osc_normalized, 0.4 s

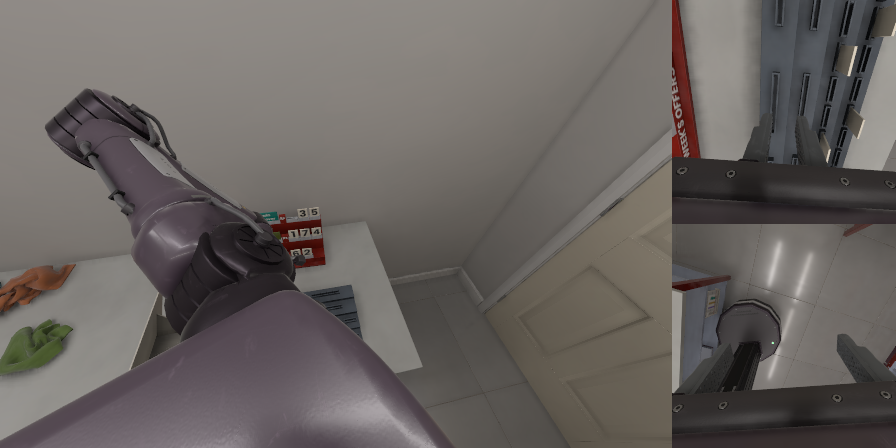R 399 -320 444, 0 0 -100, 0 -100 0, 110. L 128 457 164, 0 0 -100, -39 -92 0, 24. Base. Head 57 46. Camera 97 68 841, 37 58 -73, 84 -55 0

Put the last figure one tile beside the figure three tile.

[0.000, -0.002, -0.001, 0.000, 0.000, 0.000, -1.00, -0.364, -0.402, -0.193, 0.000, 0.000, 0.000, 0.56, 0.000, 0.000, 0.000, 0.000, 0.000]
